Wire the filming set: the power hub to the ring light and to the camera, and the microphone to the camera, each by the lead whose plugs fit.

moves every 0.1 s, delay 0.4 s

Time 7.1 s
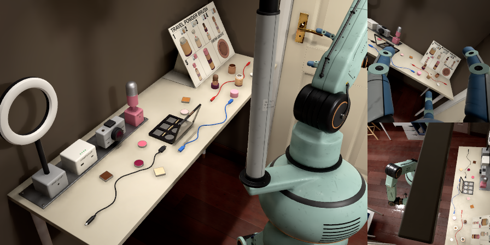C537 R617664569409508541541497591142t500418647i571541647m429541647e634586518

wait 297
Rt500501499i499499499m501499499
Rt500509503i489494504m511494504
Rt500527507i482489505m518489505
Rt500527507i482489505m518489505
Rt500529503i481489503m519489503
Rt500533497i481490501m519490501
Rt500534494i481490500m519490500
Rt500533489i482490498m518490498
Rt500530485i482489497m518489497
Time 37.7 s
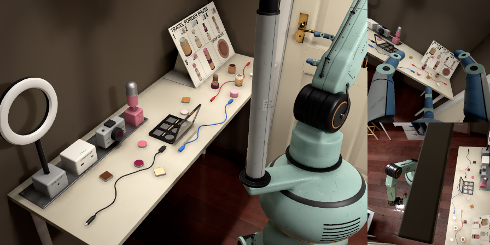C537 R617664569409508541541497591095t500449654i550528652m450528652e634586518

Rt500528481i486491496m514491496
Rt500525478i489494496m511494496
Rt500520480i494497497m506497497
Rt500516482
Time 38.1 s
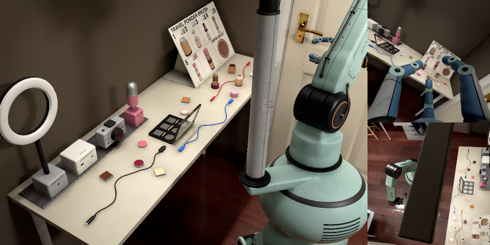C537 R617664569409508541541497591031t500493642i527516651m473516651e634586518

Rt500511480
Rt500506490
Rt500502494
Rt500500496 B500500503
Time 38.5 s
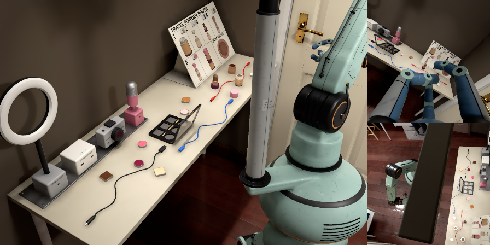C537 R617664569409508541541497591024t500520619i517510647m483510647e634586518

B502499511
Rt500499496 B503499523
Rt500499497 B505498534
Rt500500498 B506498544
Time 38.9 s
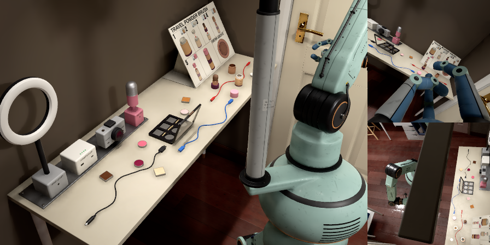C537 R617664569409508541540497591028t500528605i517510647m483510647e634586518

B507497554
B508497562
Rt500500501 B510497568
B511497572
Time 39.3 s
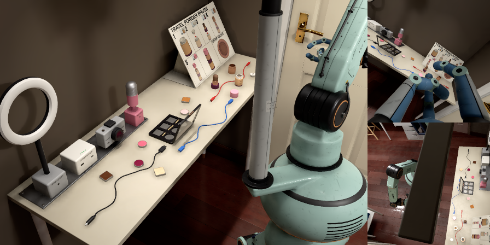C537 R610664572406508533533497594028t500527599i517510647m483510647e631586524

Rt500500502 B511497576
B510496578
Rt500501502 B510496578
B510497576
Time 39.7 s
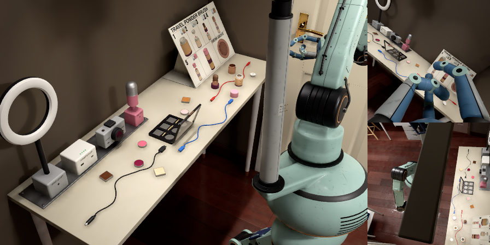C537 R592664577401508515514497599028t500528600i517510647m483510647e621586535

B510497573
B510497568
B509497560
B507497552
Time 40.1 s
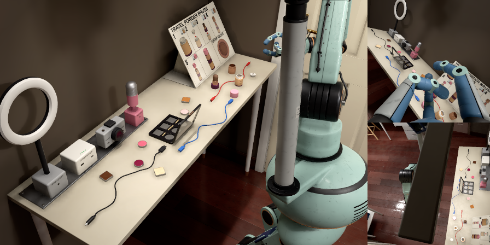C537 R569664579401508491491497600029t500528602i517510647m483510647e607586544

B506498543
B504499533
B503499522
B501499511
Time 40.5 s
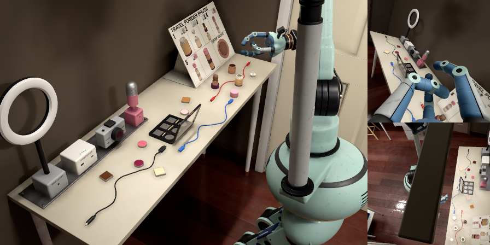C537 R550664576404508472472497596029t500529602i517510647m483510647e595586549

hold
hold
hold
hold
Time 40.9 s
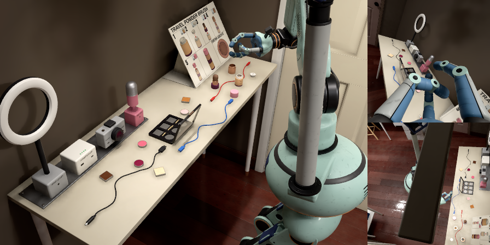C537 R541664573407508463463497593029t500529602i517510647m483510647e590586550

hold
hold
hold
hold
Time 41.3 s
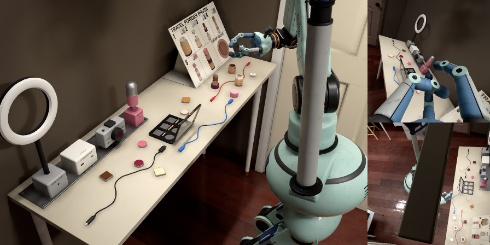C537 R541664573407508463463497593029t500529602i517510647m483510647e590586550

hold
hold
hold
hold
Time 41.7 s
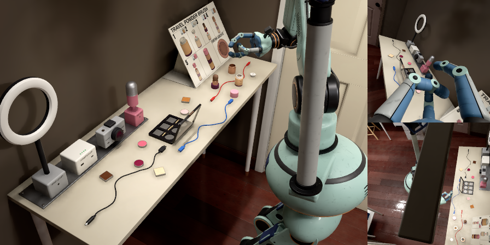C537 R541664573407508463463497593029t500529602i517510647m483510647e590586550

hold
hold
hold
R494503494497499498500
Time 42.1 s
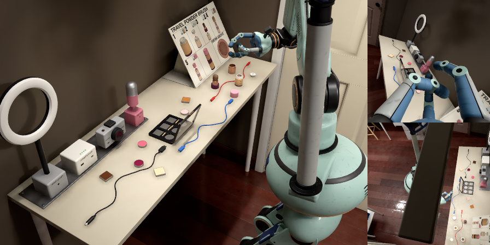C537 R541664573407508463463497593029t500529602i517510647m483510647e590586550

R486506487494498495500
R479509480491497492500
R474512475488496490500
R469514471486494487500
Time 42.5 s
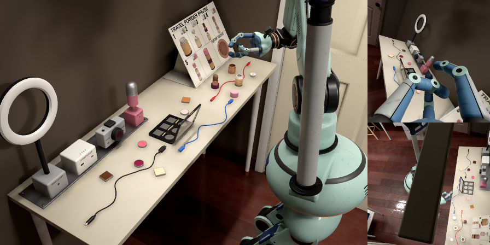C537 R541664573407508463463498593029t500529602i517510647m483510647e590586550

R466516468486493485500
R464516466487493484500
R463516466488492483500
R463517466489492483500
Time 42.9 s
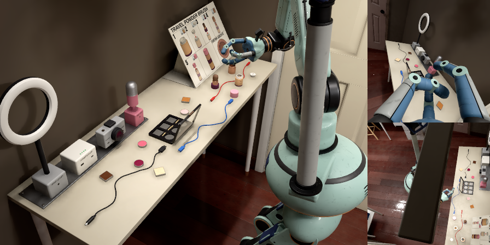C537 R530670562412515455458521588029t500529602i517510647m483510647e582585547

R464517466491492483500
R463517466493492483500
R463518466494493483500
R464519465495494484500
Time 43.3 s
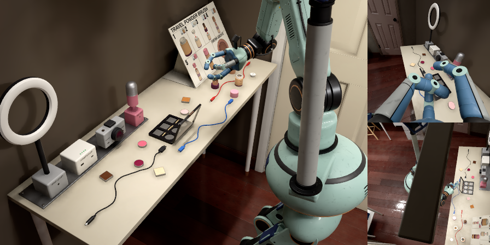C537 R516676548421524443457544579029t500529602i517510647m483510647e571585543

R465519465496495484500
R465519465497496484500
R465519464497496484500
R466519464498497485500
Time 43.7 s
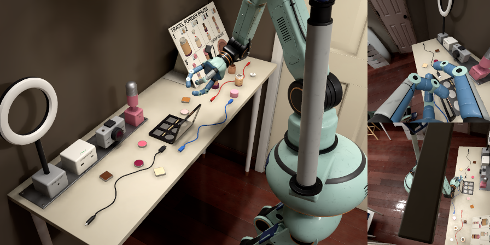C537 R501684532436536432462562568029t500529602i517510647m483510647e559586538

R466520465500499486500
R466520465500500486500
R465520464500501486500
R465520464501502487500
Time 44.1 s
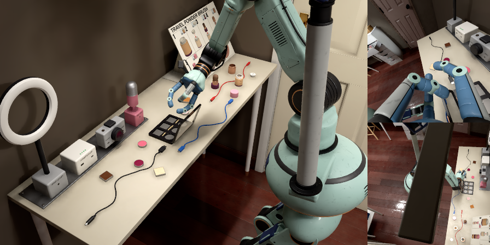C537 R486693516451546426474574562029t500529602i517510647m483510647e547590532

R465520464502503489500
R466520464502504489500
R466520464502505490500
R465519464502506491500
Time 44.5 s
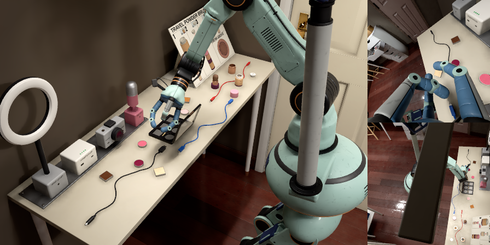C537 R472702500462555426490578562029t500529602i517510647m483510647e535595524

R466518464502507491500
R466517463502508492500
R467516464502509493500
R467515464502509494500
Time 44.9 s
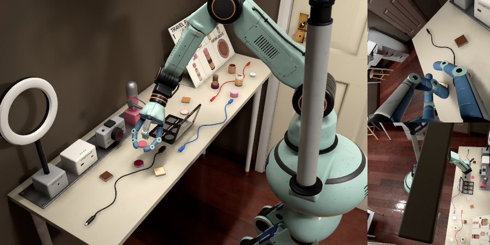C537 R457711484468562429506576564029t500529602i517510647m483510647e525602514

R468514464501509495500
R471516467501509497500
R474518471500508498500
R480519477500506498500
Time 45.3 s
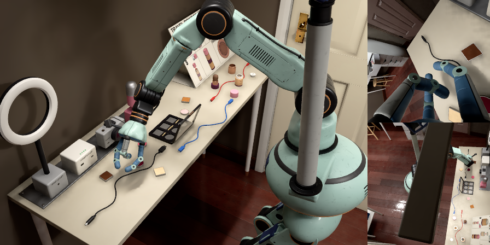C537 R441719465468569435525572564029t500529602i517510647m483510647e517609504

R485520483500505499500
R490518489
R495514494
R497507497
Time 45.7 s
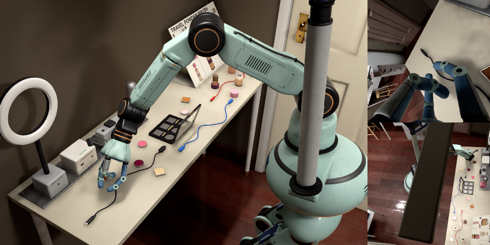C537 R431725453465571438534571562029t500529602i517510647m483510647e511618495

hold
R500500500
hold
R500500499
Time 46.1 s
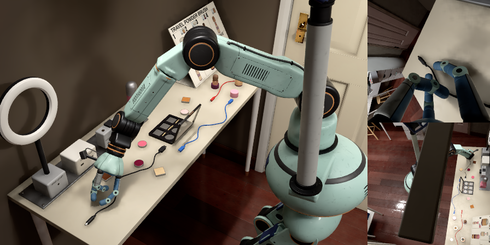C537 R428732449463571440537571560029t500529602i517510647m483510647e509624493

R498502494
R496505488
R495506485
R496506485
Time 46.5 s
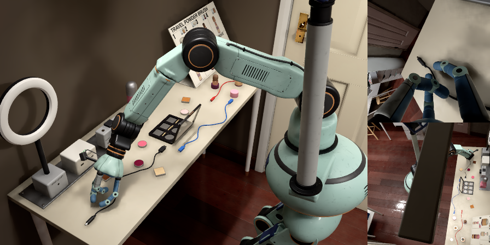C537 R428732448463571440537571560029t500529602i517510647m483510647e509624493

R499506486
R501505487
R502506492
R501507497
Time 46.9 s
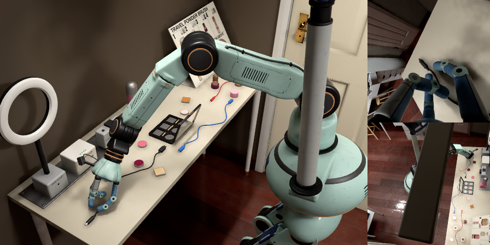C537 R426735443463571440537571560029t500529602i517510647m483510647e507627489

hold
R500504499i500503501m499503501
R500503499i501505502m498505502
Ri501508502m498508502
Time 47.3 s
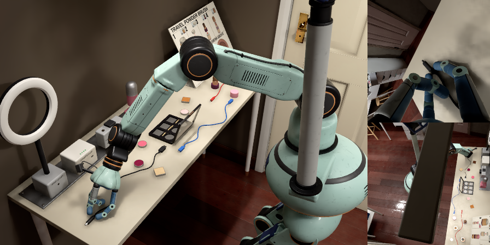C537 R426737439463571440537571560027t500529602i516508646m484508646e507628487

Ri502510502m497510503
Ri503512502m497511503
Ri503512502m496512503
R501502500
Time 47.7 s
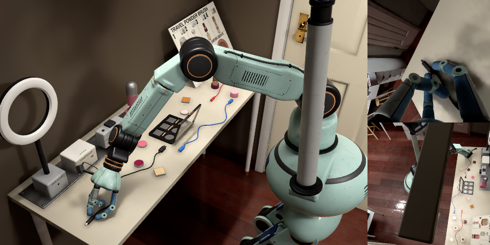C537 R426737439463571440537571560026t500529602i516507646m484507646e507628487

R501500501
R503501502
R504504503
R504507503
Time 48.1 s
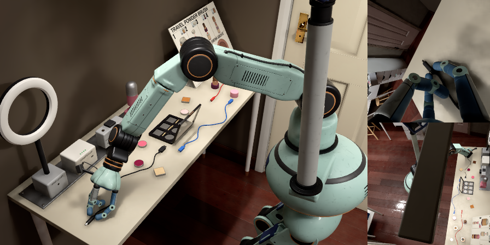C537 R426736439463570439536571560028t500529602i516510646m485510646e507628487

R503510502
hold
Ri499498500m499499500
R501508500i498498501
